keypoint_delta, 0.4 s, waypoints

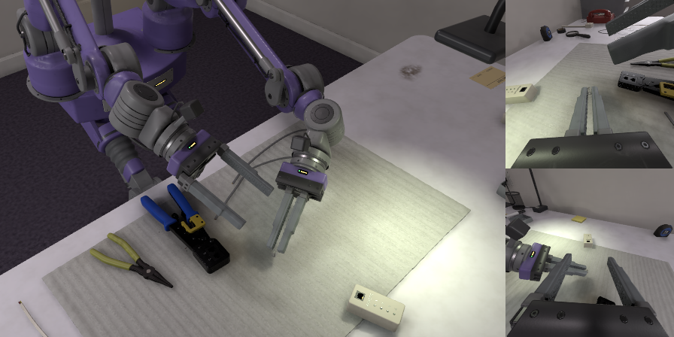R -4 548 512, 77 40 -49, -54 1 -84, 70. L 39 639 506, -38 43 -82, -91 0 42, 7. Camera 679, 0 68 73, 100 0 0

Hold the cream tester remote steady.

R620554427497499496502499504 L512398558523573548527564537
